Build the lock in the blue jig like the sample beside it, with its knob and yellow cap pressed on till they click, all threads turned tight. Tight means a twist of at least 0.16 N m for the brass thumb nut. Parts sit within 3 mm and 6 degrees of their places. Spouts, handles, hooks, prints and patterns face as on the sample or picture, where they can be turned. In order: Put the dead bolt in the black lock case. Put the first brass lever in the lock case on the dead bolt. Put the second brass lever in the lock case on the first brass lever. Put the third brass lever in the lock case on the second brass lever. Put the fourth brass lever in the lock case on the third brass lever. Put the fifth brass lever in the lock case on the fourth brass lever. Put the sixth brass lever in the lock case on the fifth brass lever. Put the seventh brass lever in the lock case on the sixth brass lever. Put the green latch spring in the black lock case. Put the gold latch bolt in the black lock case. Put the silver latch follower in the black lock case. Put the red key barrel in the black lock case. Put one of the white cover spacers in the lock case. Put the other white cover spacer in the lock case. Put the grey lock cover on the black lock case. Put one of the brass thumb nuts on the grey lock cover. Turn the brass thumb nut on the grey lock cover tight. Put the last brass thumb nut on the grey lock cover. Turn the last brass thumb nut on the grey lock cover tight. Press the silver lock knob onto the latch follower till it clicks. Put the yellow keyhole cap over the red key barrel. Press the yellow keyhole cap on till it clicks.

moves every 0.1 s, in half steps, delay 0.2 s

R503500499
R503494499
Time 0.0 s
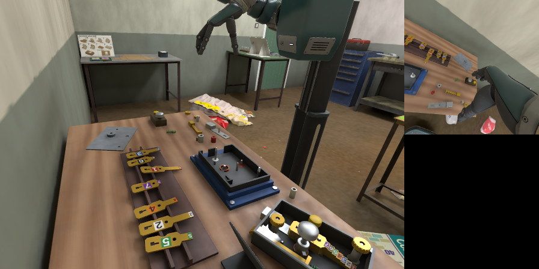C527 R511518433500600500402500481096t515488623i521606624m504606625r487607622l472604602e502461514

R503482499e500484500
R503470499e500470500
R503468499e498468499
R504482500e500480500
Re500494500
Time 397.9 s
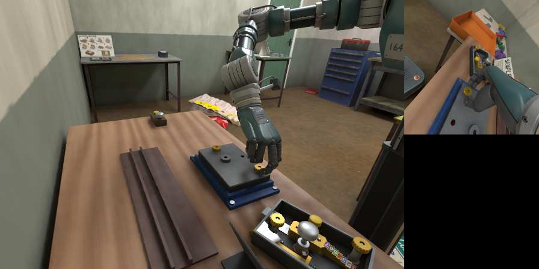C527 R536574359499600500551500414031t515524624i524569625m506570625r490541566l479539559e541499454

R503500497500380500500e483498393
R503500499502380501500
R503498499501380503500
R503500499501380503500e498478399
R502500501503380503500e501466404
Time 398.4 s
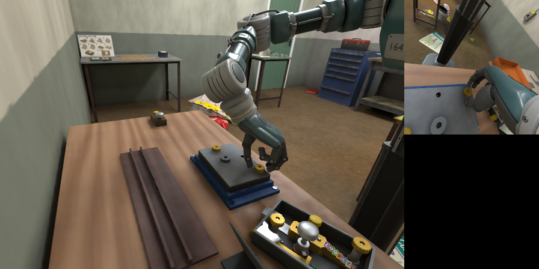C527 R536574358500600499600500497031t515524624i524569625m506570625r490541566l479539559e538504431

R502500501503380503500
R502502501503380503500e506472434
R500506500501380503500
R499504502501396503500
R502504501502440501500
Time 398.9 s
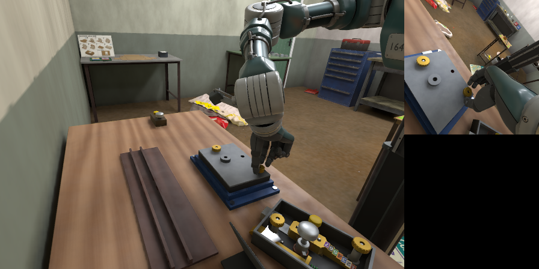C527 R537575358500600499554501584031t515524624i524569625m506570625r490541566l479539559e538499411

R500500500502478501500
hold
hold
R502502501t500502500m500499500
R503504499t500505500i500497500m500496500
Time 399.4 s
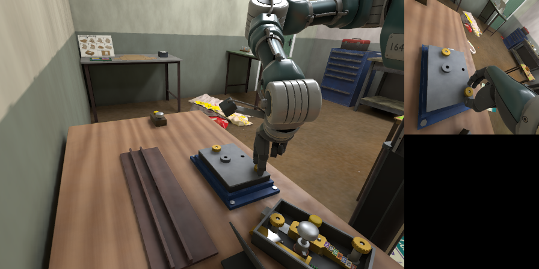C527 R536575358500600500519500598031t515524624i524569625m506570625r490541566l479539559e539496406

R503504499
R503502499499498502500t500505500m500496500
Rt500504500i500497500m500496500
R502500501500508500500t500502500i500497500m500496500
R502500501500546500500t500499500e500510504
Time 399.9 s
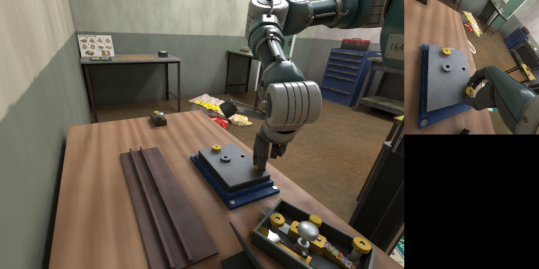C527 R536576358499600500518501598022t515528624i524566625m506565625r490541566l479539559e539496406

R502500501500586500500i500497501m500501500
R503500499500610500500t501507498i500499500m500498499e498526533
R503500499498616499500t502518495i499495498m499492497r500500498l500500498
R503498499498616499500t503527491i498490496m499488495r500500497l501500497e494520566
R502498501498616499500t503527489i498487495m499487494
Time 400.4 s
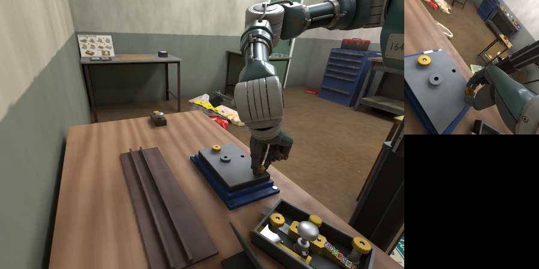C527 R536576358499600500570501571019t515529624i524564626m506563625r490541566l479539559e539500410

R503498499500616500500t503526490m500488495r500500497l501501497e498512589
R504498500500616500500i498486495r500500497
R504498500500616500500m500488495l500500498
R503498499497616501500i498487496r500500497l500500498e512502608
R503498499497616501500
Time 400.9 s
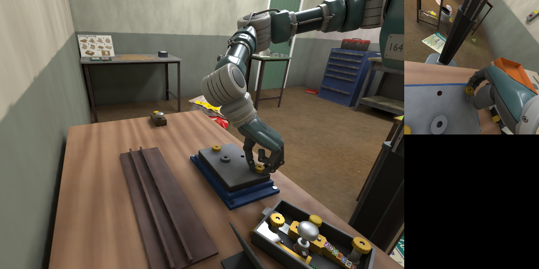C527 R536576358499600500599501489015t515532624i524563625m506562624r490540562l479540555e538504430

R503498499497612501500t503524491i498488496m499489495r500501497l500501498
R503498497497596501500t503522492r500501497l500501498e511468566
R503498497499578502500t503519493i498490496m499491496e498438533
R501498496500566500500t503521492i498489496m500490496r499501498e488416504
R501498496500562500500t502515496i498492498m500493498l500501499
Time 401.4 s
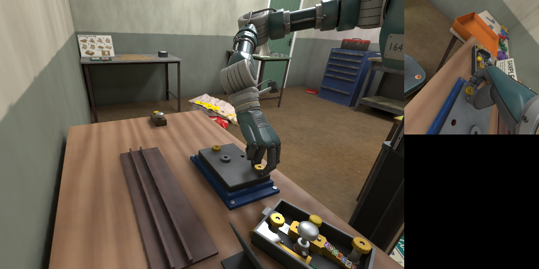C527 R536576359499600500548500412015t515532624i524564625m506562625r490541558l479540553e541501453

R501498498500554500500t501517495i498491498r499501499
R503498497498548499500t501520493i498490497m500492497r500502499
R505498498498546499500t501522492i498489496m500491496
R503498497500548500500t501518494i499491497m500493497
R503500497500558500500
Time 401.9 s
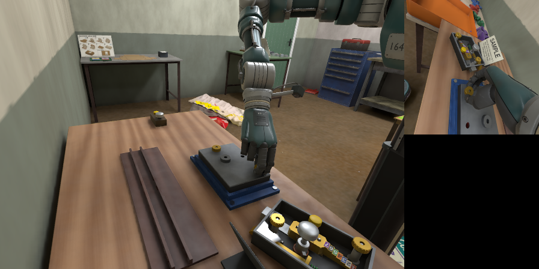C527 R536576359499600500496500400016t515531624i524563625m506561625r490543556l478542551e539486453

R503500497500576500500
R503498499499594502500i498492498e522592504
R501498498499608502500
R501498496499616502500e507580447
R501498498500618500500t503517495
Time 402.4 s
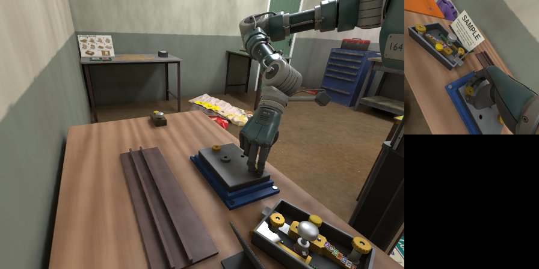C527 R536576359499600500445500416016t514532624i524563625m506562625r490543556l478542551e544504459

R499498497502618501500e504568407
R499498497502618501500t503516495i499493498m500494497
R501498498502608501500i499494498
R503498499502568501500t503516495i499495498m500495498
R503498499504528501500t503515495i499496498m500495498
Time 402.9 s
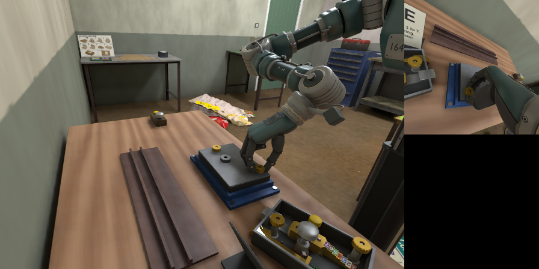C527 R536576358499600499401500510016t514530625i523562625m506561625r490543556l478542551e546522441

Ri499495498
Rt503517495i499494498m500493497
Rt503520494i499492498m499492497
Rt502510497i500496499m500496498
R500498500500498500500t500499500i500501500m500501500
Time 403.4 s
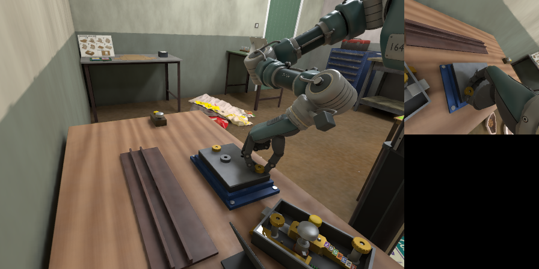C527 R536576359499600500405499531016t514531624i523563625m507561625r490543556l478542551e548528433

R500496500e495490502
R501492498t500499500i500502500m500502500
R503490499503472499500t500499500i500503500m500503500
R503492499503428499500t500498499i500504500m500504500
R501494503503396499500t501495499i500505500m500506500r500499502l500499501e482436592
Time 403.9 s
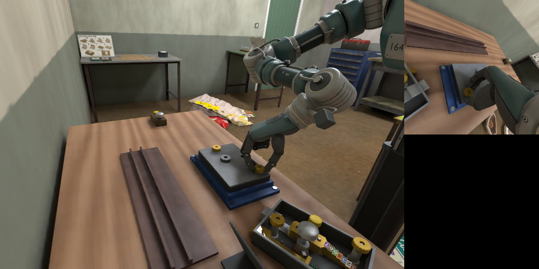C527 R536575358499600499404499529021t514528625i523564625m506563625r490543556l478542551e547527433

R504498501501384498500t501496500i500503500r500498506l501498505
R503498499500384500500r500498504l500499504e496428595
R503500499500384500500r500498506l500499503
R503500497500388500500r500499505l501498503e495420558
R505500498499394497500i500501500r500499505l501498503
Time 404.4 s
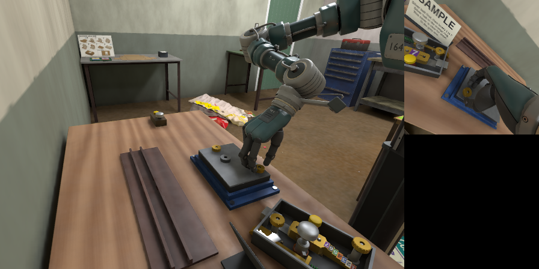C527 R536574359498600500417499444031t515523624i523569625m506569625r490541560l478540555e545513452

R503498497499406497500r500500502
R501496498498426499500r500500501e479410483
R501498498498444499500r500500501l500501501e478412468
R501498498500454500500
R499500497500458500500e486454469
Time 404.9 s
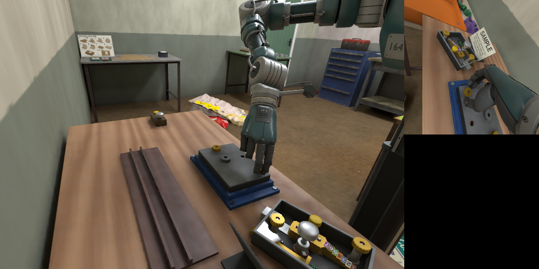C527 R536574359498600500483500402032t515523624i523570625m506570625r490540565l479538558e541493458

R499500497500456500500l500500501e497506490
R503500499500448500500e506560511
R506500500500438500500e512590518
R506500500500434500500e512592502
R504500500500422500500
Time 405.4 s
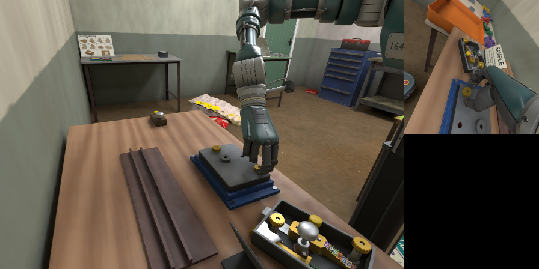C527 R536574358499600500523500403032t515523624i523570625m506570625r490540566l478539559e539487453

R503498497500404500500
R504498495500390500500e484524413
R504500495502384501500
R503500497501384503500e485498389
R503500499502384501500
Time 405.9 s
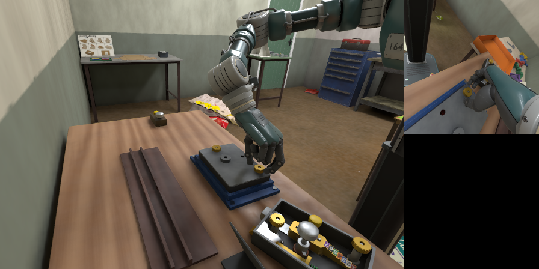C527 R536574358499600499585500447032t515523624i523570625m506570625r490540566l478539559e539502444

R502498501502382501500e498486399
R502500501501382503500e501480402
R502500501503382503500e505468414
R502500501503384503500
R500502500503384503500e507470436
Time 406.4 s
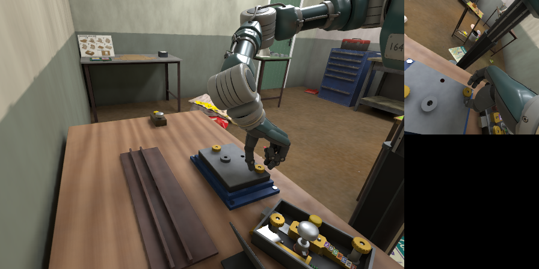C527 R537574358500600498590501544032t515523624i523570625m506570625r490540566l478539559e537501419

R500506500501384503500
R500506500501408503500
R502504501502450501500
hold
hold
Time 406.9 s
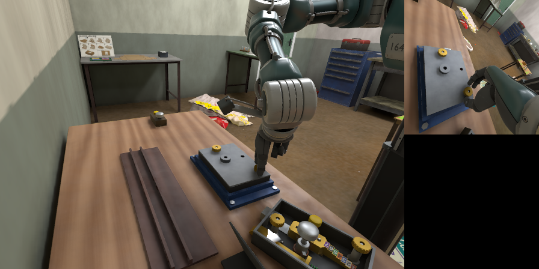C527 R537575358499600500522501598032t515523624i523570625m506570625r490540566l478539559e539494406

hold
R503502499500500500500t500503500i500499500m500498500
R503504499t500506500i500493500m500496500
Ri500491500m500496500
R502502501499498502500t500505500i500497500m500495500
Rt500505500i500496500m500496500
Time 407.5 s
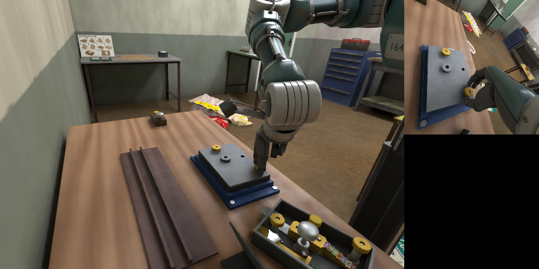C527 R536576358500600500519500598030t515524624i523570625m506569625r490540566l478539559e539494405

R503500499500508500500t501500500i501500500m500501500
R503500499500548500500t501510497i499495499m500497499r500500499l501501499e500510506
R503500499500588500500t502521493i498490497m499492497r500500497l501500497
R500500500498614499500t503527489i498486495m499488495
R502498501498620499500i498486495r500500497l501500497e494526555
